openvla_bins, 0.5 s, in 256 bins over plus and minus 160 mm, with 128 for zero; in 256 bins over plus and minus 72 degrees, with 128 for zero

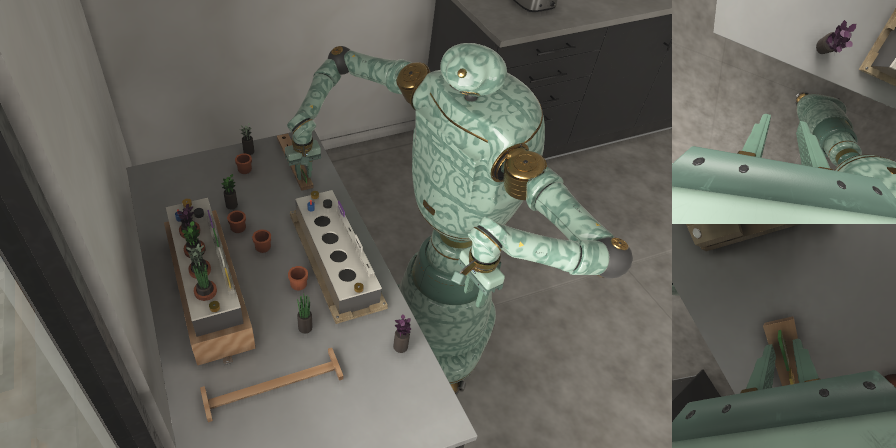R -109 -170 2090, 0 68 73, -94 25 -24, 26. L 337 173 1489, 1 69 72, -46 -64 62, 38. Base. Camera 1438, 0 -69 -72

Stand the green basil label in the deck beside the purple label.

128 128 128 128 128 128 0 128 128 128 128 128 128 87 128 128 128
